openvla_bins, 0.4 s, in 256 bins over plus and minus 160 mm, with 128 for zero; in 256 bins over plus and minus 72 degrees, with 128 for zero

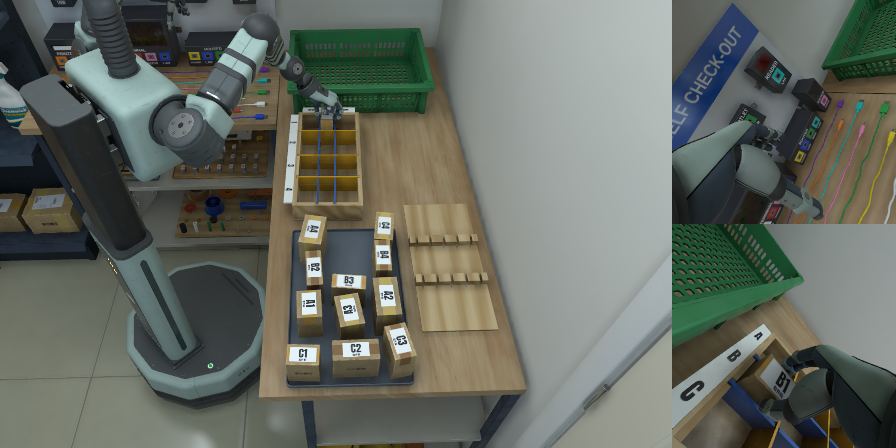R -27 -333 1596, 0 64 77, 100 1 0, 36, tips 13 15 105, 20 64 106, 6 64 105, -8 36 47. L -485 -627 1594, 1 64 77, -31 73 -61, 81, tips 13 10 103, 18 -89 104, 3 -89 105, -11 -90 102. Base. Camera 1098, 0 -64 -77

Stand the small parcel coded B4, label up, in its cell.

128 128 128 128 128 128 156 128 122 128 128 133 128 128 133 128 128 127 133 128 128 128 128 128 128 255 128 128 128 128 128 128 128 128 128 128 128 128 128 128 128
